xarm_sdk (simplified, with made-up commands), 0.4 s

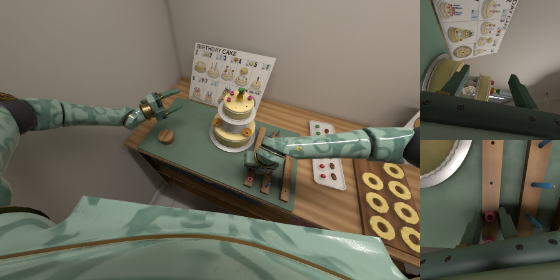R 358 -147 47, 14 1 -99, -1 -100 -1, 32. L 569 206 195, 63 -78 1, 0 1 100, 72. Base. Camera 112 9 613, 53 7 -84, 12 -99 0
right.set_servo_cartesian([357.6, -146.9, 47.4, -179.5, -7.9, -0.9])
right.set_gripper_position(245)
left.set_servo_cartesian([568.8, 205.5, 195.2, 89.7, 0.3, 39.1])
left.set_gripper_position(558)
base.move(0.0, 0.0, 0.0)

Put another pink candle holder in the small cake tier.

right.set_servo_cartesian([357.5, -147.3, 47.3, -179.4, -8.0, -0.9])
right.set_gripper_position(114)
left.set_servo_cartesian([568.7, 205.6, 195.3, 89.7, 0.3, 39.1])
base.move(0.1, 0.1, 0.0)
